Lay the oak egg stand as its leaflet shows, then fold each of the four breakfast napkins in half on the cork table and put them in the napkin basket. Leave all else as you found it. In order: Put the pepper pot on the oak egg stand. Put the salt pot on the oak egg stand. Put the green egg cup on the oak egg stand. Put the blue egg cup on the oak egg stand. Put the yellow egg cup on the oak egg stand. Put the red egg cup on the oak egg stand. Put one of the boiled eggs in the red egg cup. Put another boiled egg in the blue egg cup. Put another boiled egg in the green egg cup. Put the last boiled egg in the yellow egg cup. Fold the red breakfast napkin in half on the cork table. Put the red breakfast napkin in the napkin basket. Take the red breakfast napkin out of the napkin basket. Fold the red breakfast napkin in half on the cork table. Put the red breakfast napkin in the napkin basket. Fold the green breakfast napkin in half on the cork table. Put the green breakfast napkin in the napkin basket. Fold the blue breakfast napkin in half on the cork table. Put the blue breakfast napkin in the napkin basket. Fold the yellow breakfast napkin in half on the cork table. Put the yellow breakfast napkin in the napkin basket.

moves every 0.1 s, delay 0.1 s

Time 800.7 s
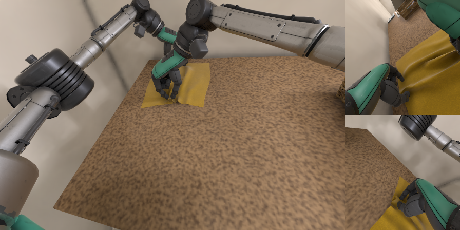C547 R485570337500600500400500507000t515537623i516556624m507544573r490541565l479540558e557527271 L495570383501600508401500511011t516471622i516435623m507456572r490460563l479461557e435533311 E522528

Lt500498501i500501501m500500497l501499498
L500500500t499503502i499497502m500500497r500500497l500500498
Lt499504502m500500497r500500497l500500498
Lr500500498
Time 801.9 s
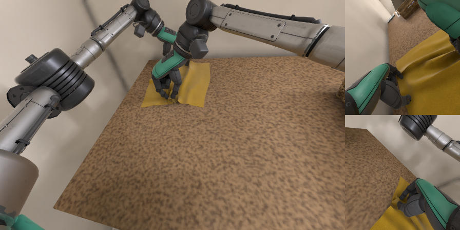C547 R485570337500600500400500507000t515537623i516556624m507544573r490541565l479540558e557527271 L495570383501600508401500511033t515486624i515419625m507457573r490461564l478461558e436532311 E522528

hold
Lt500496500i500502500r500499501
Lt501488500i501510500m500500498r500499499l501500499
Lt501481498i501517499m500500497r500500497l501500497
Lt501478497i502519498m500500497r500500497
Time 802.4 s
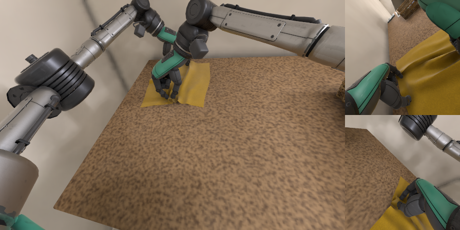C547 R485570337500600500400500507000t515537623i516556624m507544573r490541565l479540558e557527271 L495570384501600509401500511033t515486624i515419625m507456574r490460565l478461559e436532311 E522528

Lt501478495i502520496m500500497r500500497l501500497
Lt501490498i502512497m500500497r500500497
Lt500498501i500504500m500500497r500500497l501499498
Lt499504502i499497501m500500497r500500497l500500498
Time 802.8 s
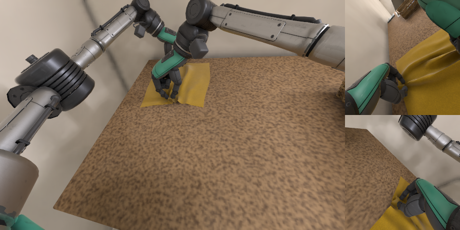C547 R485570337500600500400500507000t515537623i516556624m507544573r490541565l479540558e557527271 L495571383501600508401500511000t516461620i517441622m507456570r491460561l479461556e436533311 E522528

Li499496502m500500497l500500498
Lt499504502i499496502m500500497r499499499l500499498
Lt500504502i499496502m500500499r499498500l500499500
Lm500500501r499498501l500500501
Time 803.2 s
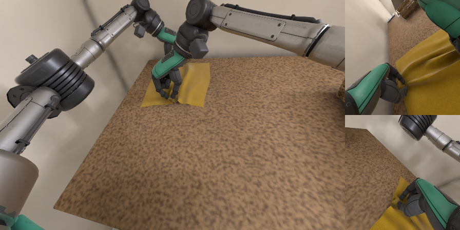C547 R485570337500600500400501507000t515537623i516556624m507544573r490541565l479540558e557527271 L495570383501600508401500511001t515464622i516440623m507456566r491460559l479460553e436533311 E522528

Lt500501501i499497501m500500503r500499502l500500502
Rt500499501i500501501 Lt500500501i500499500m500500503r500500503l500501502
R500501500t500504499i500496499m500500499r500500498l500500499 L500501500t500495499i500504499m500500501r500500501l500500501
R500500500t500506498i501494498m500500497r500500497l500500498 L500500500t501494499i501505499m500499498r500499498l500499498
